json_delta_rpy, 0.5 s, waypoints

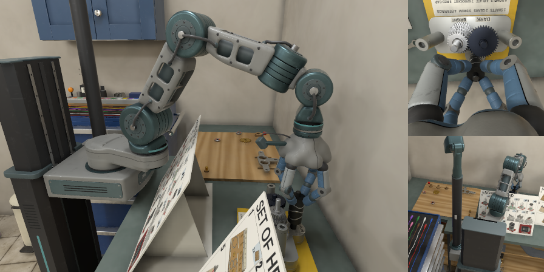R 621 -169 943, 2 1 -100, 72 69 2, 27, tips 0 -24 156, 23 0 157, 0 22 157, -23 0 157. Base. Camera 447 -700 1292, -10 93 -36, 99 11 0

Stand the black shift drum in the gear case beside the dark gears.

{"arm": {"position": {"x": -0.5, "y": -0.2, "z": -12.7}, "grip": 0.08, "thumb": {"thumb_x": 0.0, "thumb_y": 19.1, "thumb_z": -9.1}, "index": {"index_x": -31.0, "index_y": -2.0, "index_z": -19.0}, "middle": {"middle_x": 0.0, "middle_y": -30.9, "middle_z": -19.3}, "ring": {"ring_x": 30.0, "ring_y": -2.0, "ring_z": -18.0}}}
